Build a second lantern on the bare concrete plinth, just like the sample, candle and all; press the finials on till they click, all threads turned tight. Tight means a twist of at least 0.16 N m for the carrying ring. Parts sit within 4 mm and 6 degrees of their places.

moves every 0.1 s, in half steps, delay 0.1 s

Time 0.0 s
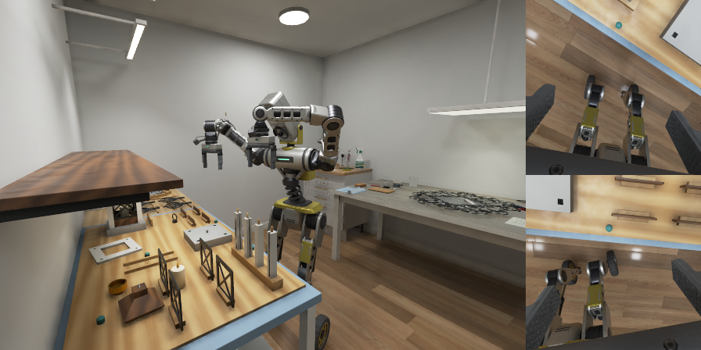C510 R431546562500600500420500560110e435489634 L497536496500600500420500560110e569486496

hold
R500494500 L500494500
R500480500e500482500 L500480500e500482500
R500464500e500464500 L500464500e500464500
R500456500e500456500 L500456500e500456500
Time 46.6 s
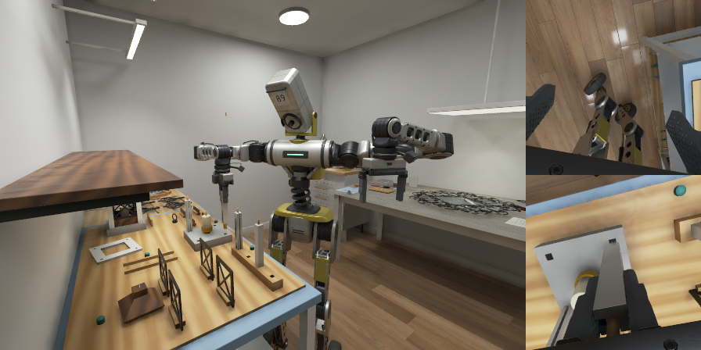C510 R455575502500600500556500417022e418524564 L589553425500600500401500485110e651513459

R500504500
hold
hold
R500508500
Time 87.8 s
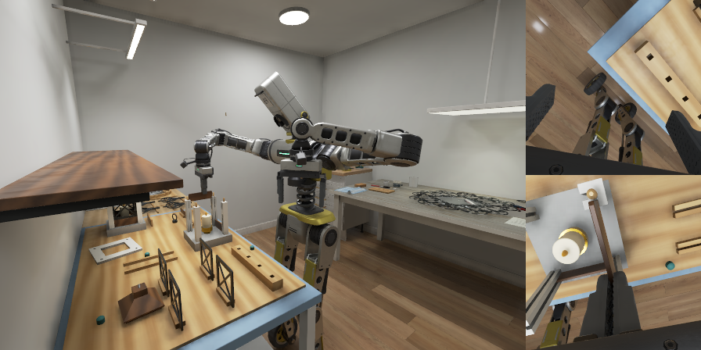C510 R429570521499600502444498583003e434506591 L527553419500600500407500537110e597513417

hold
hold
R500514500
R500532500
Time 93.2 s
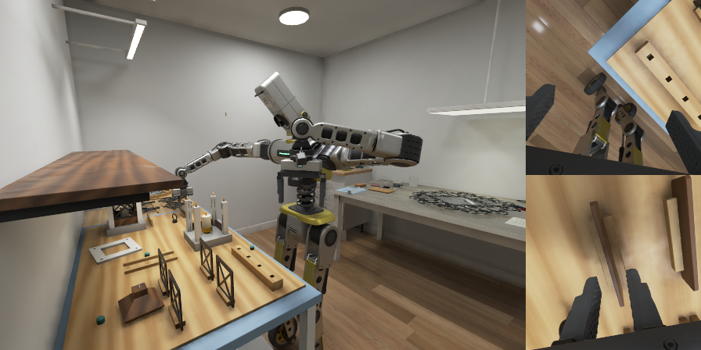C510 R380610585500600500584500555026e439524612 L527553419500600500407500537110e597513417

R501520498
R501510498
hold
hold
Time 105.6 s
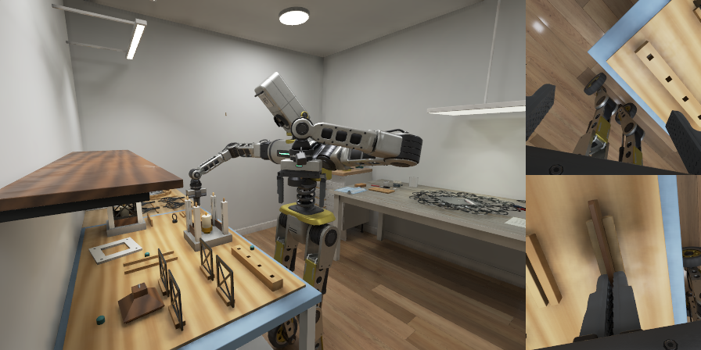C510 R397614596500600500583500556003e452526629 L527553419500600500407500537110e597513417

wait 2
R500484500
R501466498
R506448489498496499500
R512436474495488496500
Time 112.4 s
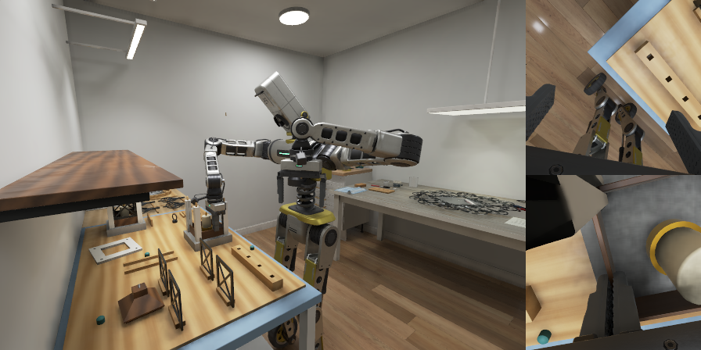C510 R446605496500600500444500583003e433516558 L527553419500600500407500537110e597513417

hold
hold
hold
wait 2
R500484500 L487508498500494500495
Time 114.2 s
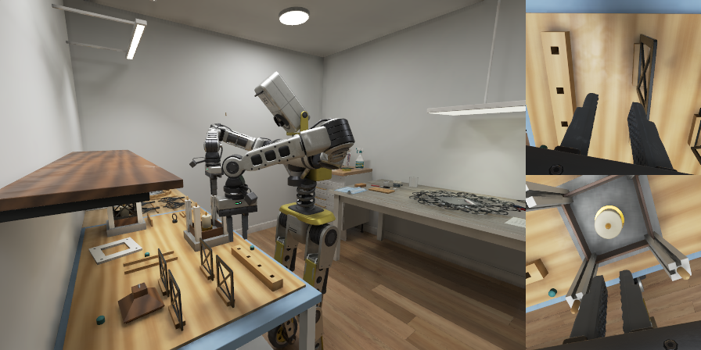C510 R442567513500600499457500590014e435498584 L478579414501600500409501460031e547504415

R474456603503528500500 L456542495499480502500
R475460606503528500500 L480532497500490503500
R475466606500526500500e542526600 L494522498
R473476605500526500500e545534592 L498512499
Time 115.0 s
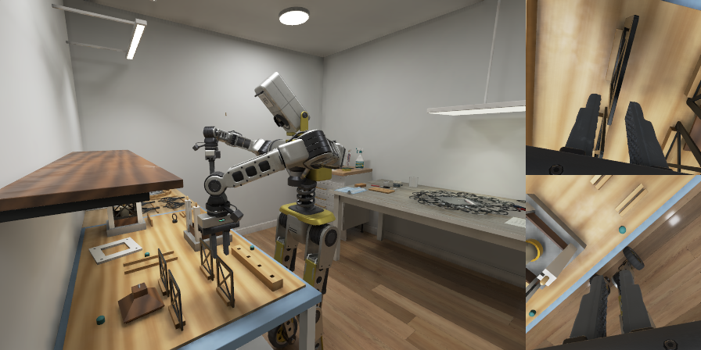C510 R431553557500600499494501600014e451510626 L467590413500600501417501445026e535511418

R491500528502506501500
R496500512
R499500504500502500500
R500500500
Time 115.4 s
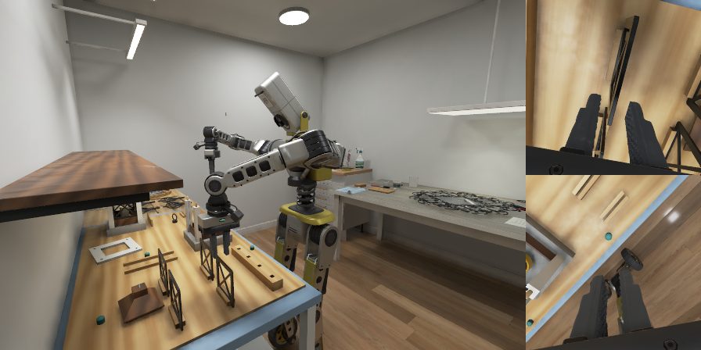C510 R429553564500600500500500600014e454514630 L467590413500600500417500445026e535511418

hold
L500502500
L498512499
L500526497
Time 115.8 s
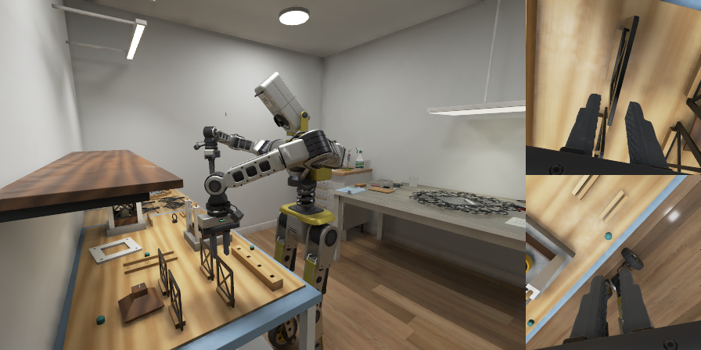C510 R429553564500600500501500600014e454514630 L467590413500600500417500444026e535511418

L500540497
L500550500
L500552500
L500548500
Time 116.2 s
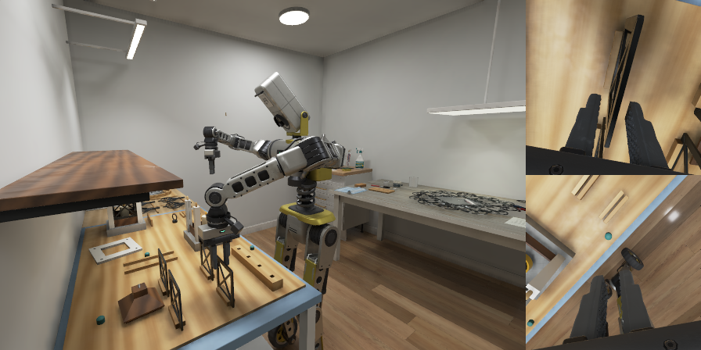C510 R429553564500600500501500600014e454514630 L467600413500600501417501445026e533515418

L500536500499498502500
L500522500
L500510500
hold
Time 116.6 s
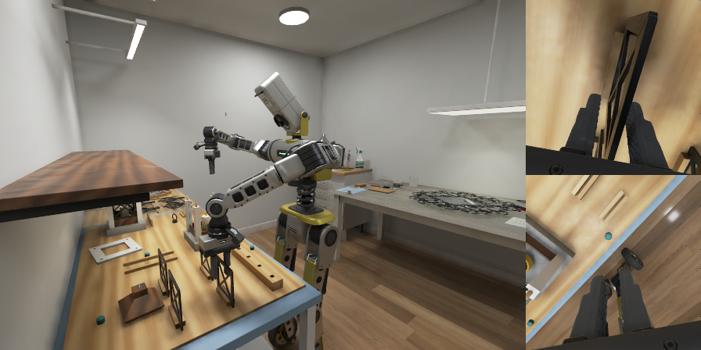C510 R429553564500600500501500600014e454514630 L467606413500600500417500444026e532520418

hold
L500498500500500500474
hold
hold
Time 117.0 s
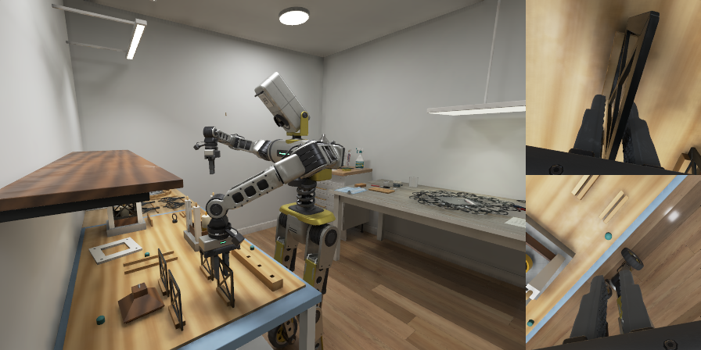C510 R429553564500600500501500600014e454514630 L467606413500600500417500444005e532520418

hold
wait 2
L500488500
L504472501
L523462503e524466491
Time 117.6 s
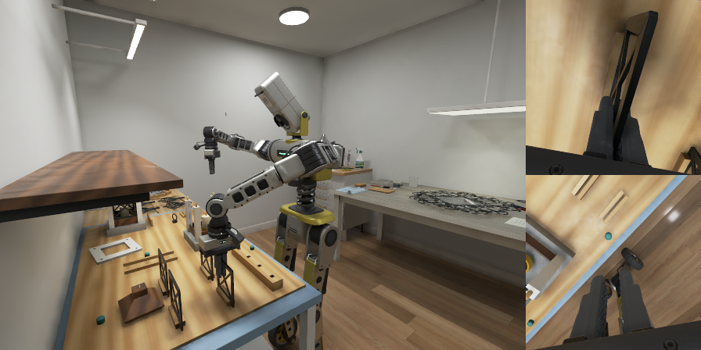C510 R429553564500600500501500600014e454514630 L467606413500600500417500444004e532519418

L548462506e550470480
L577468508e580482470
L597478511501500498500e599490469
R500500500 L606482513e609500475
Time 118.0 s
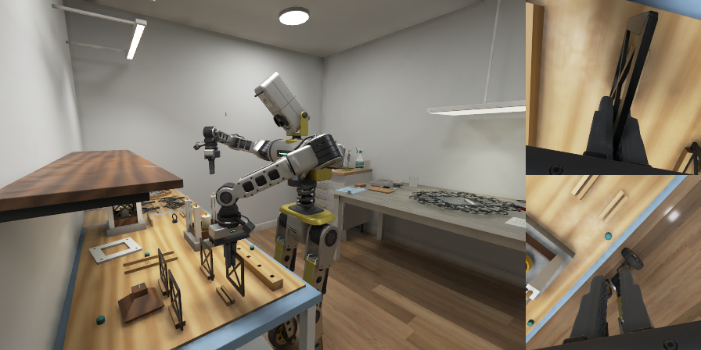C510 R429553564500600500501500600014e454514630 L477598414499600500417499444004e544514414

L606482513e610504483
L606482510e613504493
L604482511e617518501
L602486512
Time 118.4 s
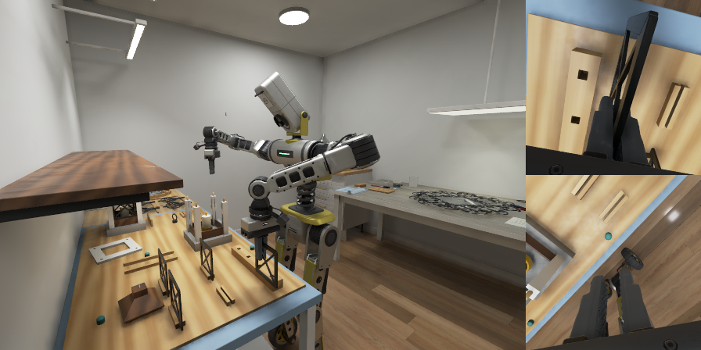C510 R429553564500600500501500600014e454514630 L500594416499600500417499444004e568514410

L594486509
L577488508
L560490508
L542494504
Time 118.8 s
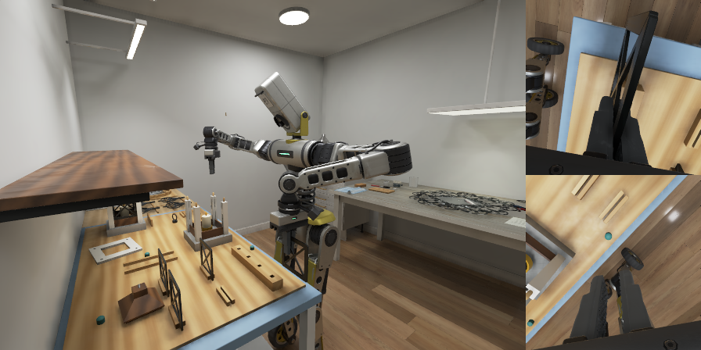C510 R429553564500600500501500600014e454514630 L520590418499600500417500444004e591519413

L526496502
L512498501
hold
hold
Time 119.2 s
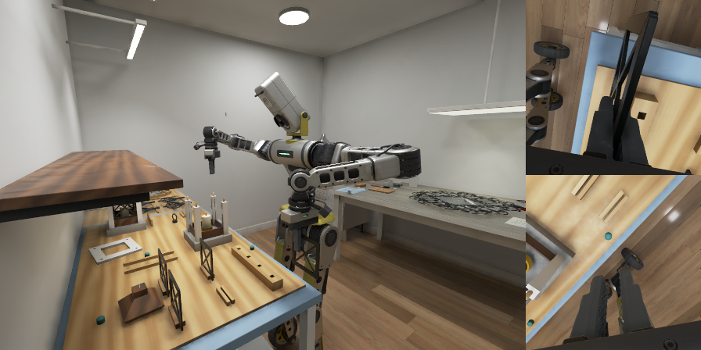C510 R429553564500600500501500600014e454514630 L527589419500600500417500444004e598522416

B500500499
B500500492
B500500480
B500500465
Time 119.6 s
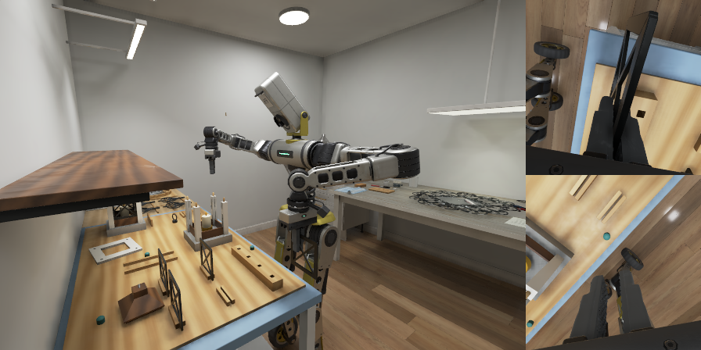C510 R430553566500600500502500600014e455514631 L525590419500600500416500445004e596522416

R500500503 L497500500 B500500452
B500500441
B500500434
B500500430
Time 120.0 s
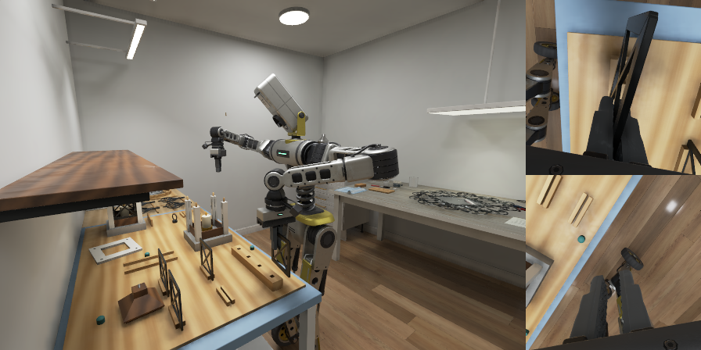C510 R436553584500600500518500598014e469514643 L506590424500600500409500459004e579521410

R502500501 B500500428
B500500430
B500500436
B500500444
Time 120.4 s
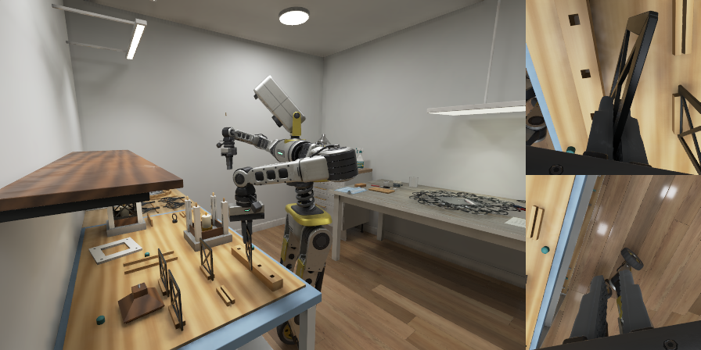C510 R449553607500600500538500592014e494515657 L483590436501600500402501479004e550521406

R498500499 B500500455
B500500468
B500500482
L501500498
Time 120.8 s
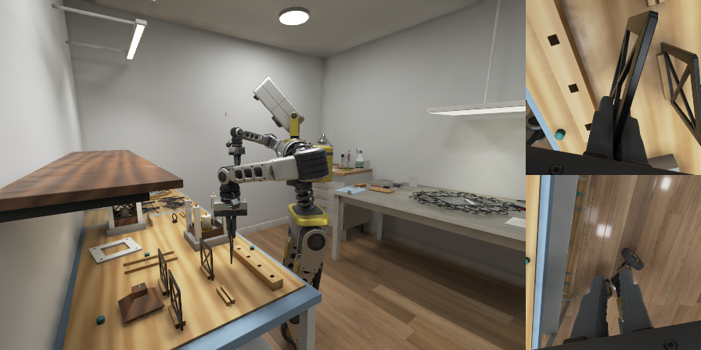C510 R458553618500600500550500587014e511514663 L471590444500600500400500492004e532521407

R500500497
L501500498
hold
hold
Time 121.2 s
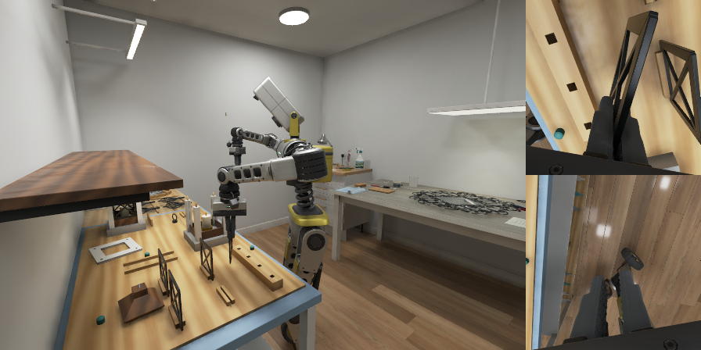C510 R458553618500600500550500587014e512514663 L471590444500600500400500492004e531522407

L496490509503506502500
L490476523508514506500
L484454541514528511500
L476438557519538517500
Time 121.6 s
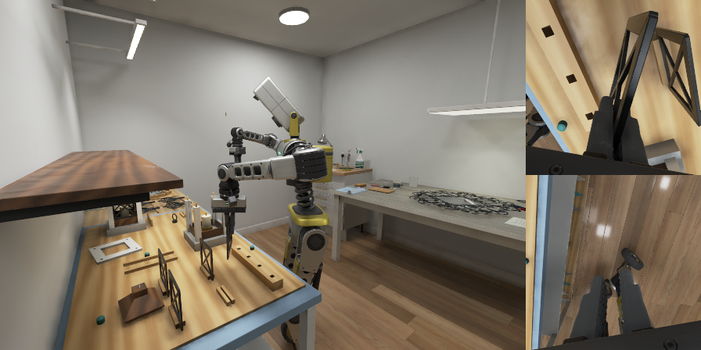C510 R458553618500600500550500587014e512514663 L469586448497600504400497500004e531521407

L471426568520544523500
L470420573521548526500
L472420574521550529500
L472424574520548533500
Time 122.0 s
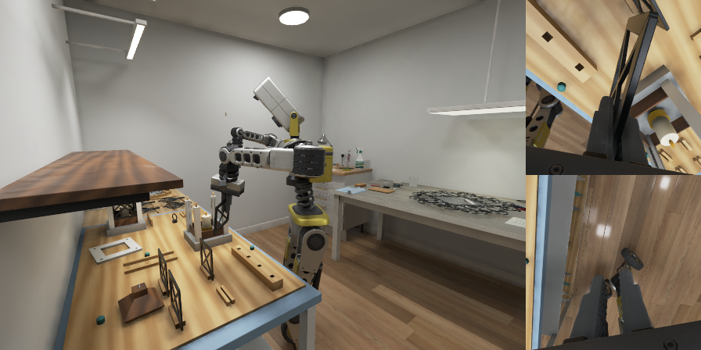C510 R458553618500600500550500587014e512514663 L463569463484596523408477532004e530519407

L471432571517546533500
L471442568516544535500
L469460574514542538500e482484504
L469478577513540540500
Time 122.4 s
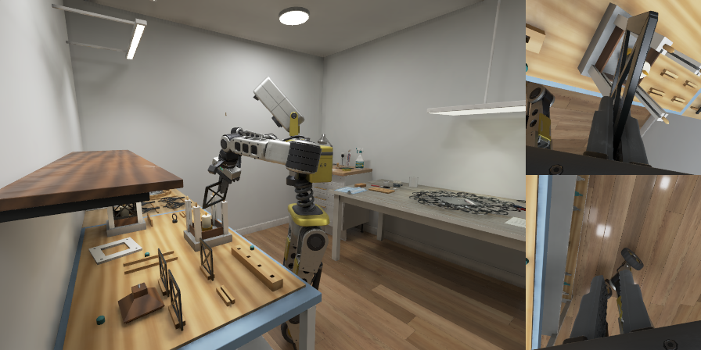C510 R458553618500600500550500587014e512514663 L457555478472586542433451556004e527516407

L477498560509530532500
L488516536505518519500
L494522515
L498520503
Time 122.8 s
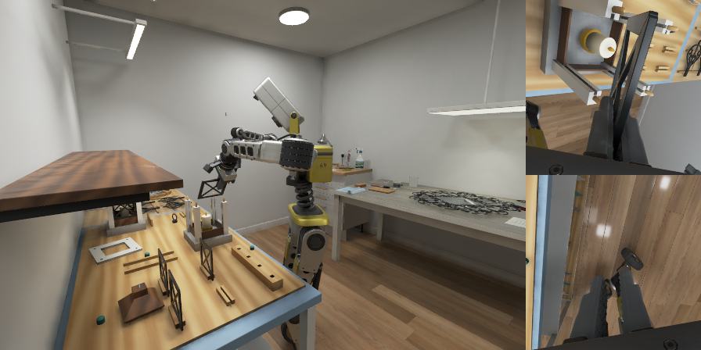C510 R458553618500600500550500587014e512514663 L453556490465577553456436564004e522515408

L500512500502500501500
hold
hold
hold
